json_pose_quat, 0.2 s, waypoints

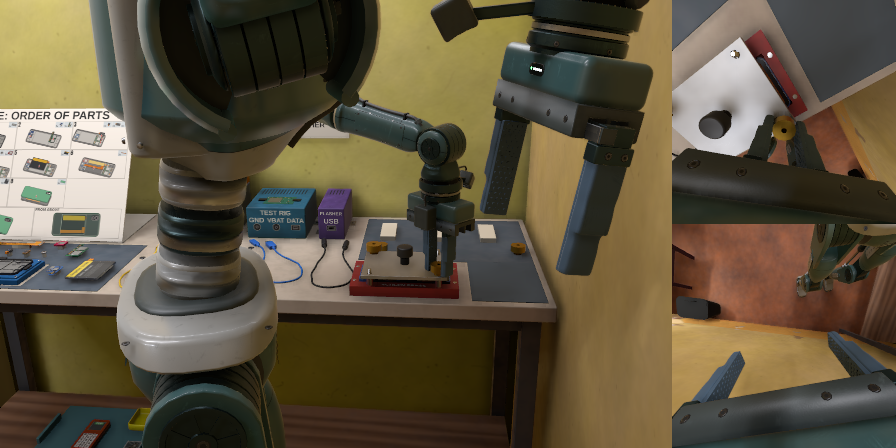R 224 -331 337, -17 2 -98, -1 100 2, 110. L 365 250 54, 0 0 -100, 44 -90 0, 27. Base. Camera 1 -751 500, 18 93 -33, 98 -20 -3
{"right": {"position": [0.224, -0.331, 0.337], "rotation": [0.086, 0.008, -0.996, -0.009], "gripper": 0.110}, "left": {"position": [0.365, 0.250, 0.054], "rotation": [0.001, -0.974, -0.227, -0.001], "gripper": 0.027}, "base": [0.000, 0.000, 0.000]}

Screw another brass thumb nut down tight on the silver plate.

{"left": {"rotation": [0.001, -1.000, 0.024, -0.001], "gripper": 0.023}}
